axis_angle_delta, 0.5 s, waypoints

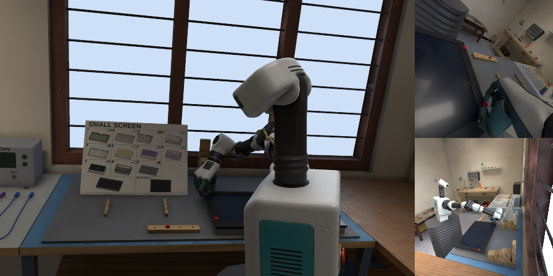R 401 -568 861, 1 4 -100, 25 97 4, 5, tips 18 33 106, 18 62 107, 6 45 64, -10 43 57, -21 41 53. Base. Camera -15 669 1433, 32 -91 -25, -93 -35 8

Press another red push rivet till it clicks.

position: 0.0 0.0 1.2; gripper: 0.0; thumb: 0.0 0.5 0.0; index: 0.0 -0.5 0.1; middle: 0.0 -0.1 1.0; ring: 0.0 -0.3 0.9; little: 0.0 -0.2 0.7
base: 0.0 0.0 0.0
